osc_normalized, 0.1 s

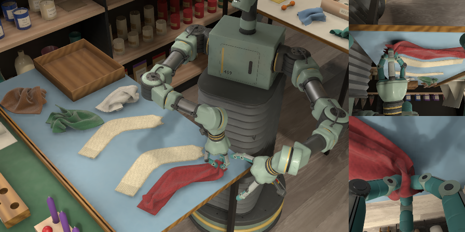R 453 71 39, -7 11 -99, -53 84 13, 6, tips 0 -13 144, 9 4 143, -9 4 143. L 564 209 147, -22 -57 -79, 95 6 -30, 142, tips 0 82 147, 71 -41 146, -71 -41 147. Base. Camera 1600 472 1315, -68 -35 -65, -44 90 -2

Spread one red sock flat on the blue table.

[0.008, -0.010, 0.017, 0.073, 0.046, 0.000, 1.00, 0.000, 0.000, 0.000, 0.000, 0.000, 0.000, 0.000, 0.000, 0.000, 0.000, 0.000, 0.000, 0.000, 0.000, 0.000, -1.00, 0.000, 0.000, 0.000, 0.000, 0.000, 0.000, 0.000, 0.000, 0.000, 0.000, 0.000, 0.000]
